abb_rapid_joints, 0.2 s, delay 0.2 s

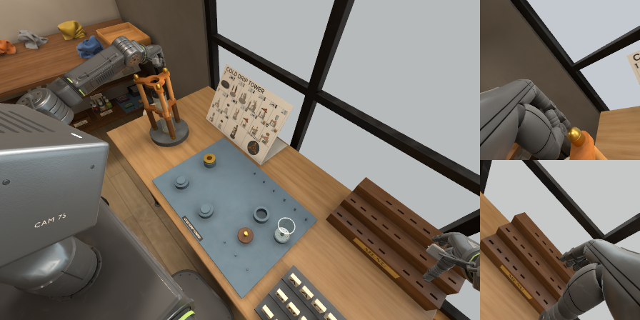R joints 130 80 -117 98 -93 66 -162, 519 -442 335, 0 0 -100, 100 0 0, 81, tips 13 -10 103, 18 89 104, 3 90 105, -11 90 102, -24 88 86. L joints 83 78 -71 78 56 -47 40, 600 593 341, 38 12 -92, -79 -47 -39, 0, tips 18 -37 68, 15 -40 105, 5 -37 63, -9 -34 56, -19 -33 50. Torso joints 752. Base. Camera 141 -205 820, 48 39 -78, 66 -75 3
T_ROB_R: MoveAbsJ [130.1,80.1,-117.3,97.6,-92.9,65.9,-162.0], vmax, fine, tool0;
T_ROB_R: g_MoveTo 80.6;
T_ROB_R: Set_thumb [12.6,-10.4,103.3];
T_ROB_R: Set_index [17.7,89.0,104.3];
T_ROB_R: Set_middle [3.3,89.6,105.3];
T_ROB_R: Set_ring [-10.5,89.9,102.2];
T_ROB_R: Set_little [-23.7,87.8,85.8];
T_ROB_L: MoveAbsJ [83.0,77.9,-71.5,77.8,56.1,-47.2,39.9], vmax, fine, tool0;
T_ROB_L: g_MoveTo 0.0;
T_ROB_L: Set_thumb [17.9,-37.3,67.8];
T_ROB_L: Set_index [14.8,-39.8,104.5];
T_ROB_L: Set_middle [5.1,-36.8,62.8];
T_ROB_L: Set_ring [-8.6,-33.5,55.8];
T_ROB_L: Set_little [-19.0,-32.8,49.9];
Set_torso [752.1];
Set_base [0.0,0.0,0.0];

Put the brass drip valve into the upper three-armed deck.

T_ROB_L: MoveAbsJ [85.0,77.8,-70.1,80.7,56.8,-52.3,39.1], vmax, fine, tool0;
T_ROB_L: Set_thumb [18.7,-38.1,68.6];
T_ROB_L: Set_index [14.9,-39.3,104.6];
T_ROB_L: Set_middle [5.0,-36.4,62.9];
T_ROB_L: Set_ring [-8.4,-33.4,56.2];
T_ROB_L: Set_little [-19.0,-32.9,49.9];
Set_base [0.0,-0.2,0.0];
